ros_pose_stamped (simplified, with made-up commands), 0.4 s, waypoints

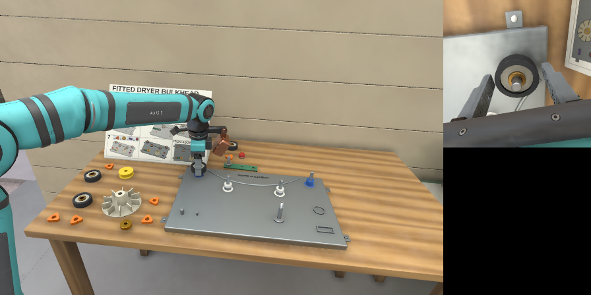R 705 -146 59, 0 0 -100, 88 47 0, 67. Camera 29 -547 595, 78 36 -50, 44 -90 4
pose: {position: {x: 0.7046, y: -0.1455, z: 0.0585}, orientation: {x: 0.515, y: 0.857, z: 0.000, w: 0.000}}
gripper: {position: 0.0669}

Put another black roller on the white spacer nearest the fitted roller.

pose: {position: {x: 0.6591, y: -0.1038, z: 0.0997}, orientation: {x: 0.515, y: 0.857, z: 0.001, w: 0.000}}
gripper: {position: 0.0699}
